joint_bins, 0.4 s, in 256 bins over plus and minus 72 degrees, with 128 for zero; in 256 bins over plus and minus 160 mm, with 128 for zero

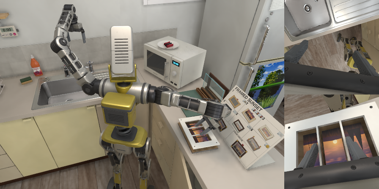R joints 69 116 -104 96 -55 92 -147, 95 -480 58, -29 64 -72, 91 42 0, 67. L joints -5 144 13 62 139 -115 -8, 340 442 500, 0 0 -100, 0 -100 0, 110. Torso joints 478. Base. Camera -829 -325 1007, 77 19 -60, 23 -97 -1

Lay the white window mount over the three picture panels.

128 127 126 127 128 127 127 133 128 128 128 128 128 128 128 255 128 128 128 128
